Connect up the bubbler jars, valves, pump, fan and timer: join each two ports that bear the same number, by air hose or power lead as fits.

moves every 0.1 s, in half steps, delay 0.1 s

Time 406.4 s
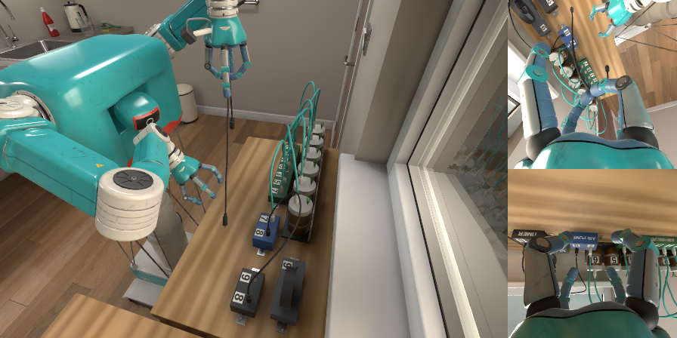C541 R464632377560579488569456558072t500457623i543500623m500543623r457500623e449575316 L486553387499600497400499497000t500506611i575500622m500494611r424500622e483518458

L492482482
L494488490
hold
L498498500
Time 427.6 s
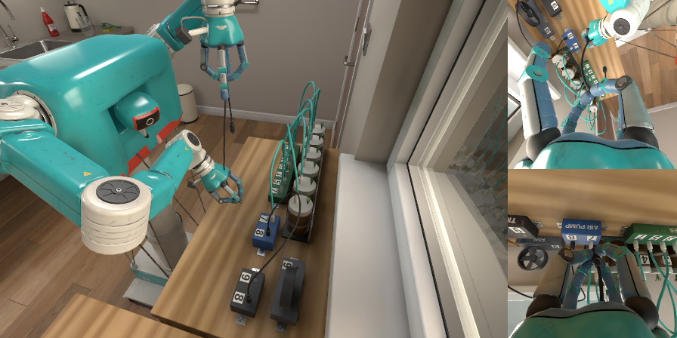C541 R485635372559579487569458558005t500493621i514500623m500511621r495500620e445575310 L485552383500600496400500496000t500506611i575500622m500494611r424500622e481518454

hold
hold
hold
Rt500510494i482500490m500485491r513500492
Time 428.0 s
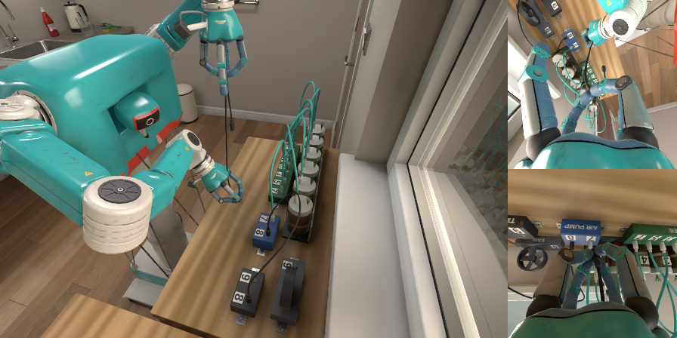C541 R485635372559579487569458558005t500493621i514500623m500511621r495500620e446575310 L485551384500600496400500496000t500506611i575500622m500494611r424500622e481517455

Rt500501500i499500500m500499500r501500500
Rt500499500i501500500m500501500r499500500
Rt500498499i502500499m500502499r498500499
Rt500497499i503500499m500503499r497500499
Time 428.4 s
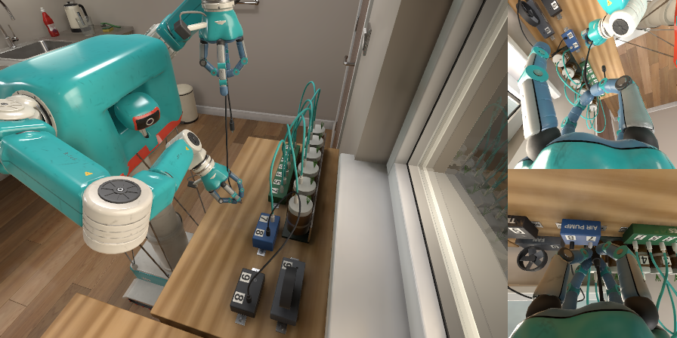C541 R485636372559579487569458558010t500490622i517500624m500513622r492500621e446575310 L485551384500600496400500496000t500506611i575500622m500494611r424500622e481517455

Rt500490500i507500500m500508500r490500501
Rt500484501i513500500m500515501r483500502
Ri509500500m500512501r485500502
Ri504500500m500507501r490500502
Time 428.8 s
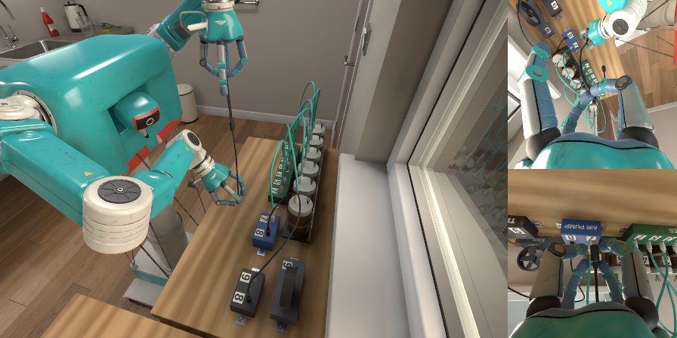C541 R485636372559579487569458558035t500476622i527500623m500525623r479500622e446575310 L485551384500600496400500496000t500506611i575500622m500494611r424500622e481517455

Rr495500501
Rt500499501r497500501
hold
hold
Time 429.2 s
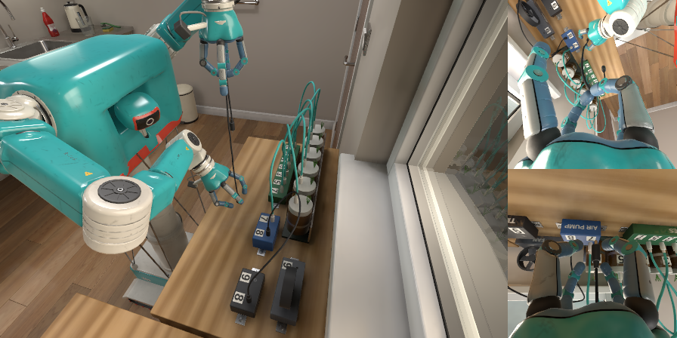C541 R485636372559579487569458558040t500473623i527500623m500527623r474500623e446575310 L485551384500600496400500496000t500506611i575500622m500494611r424500622e481517455

hold
hold
hold
hold
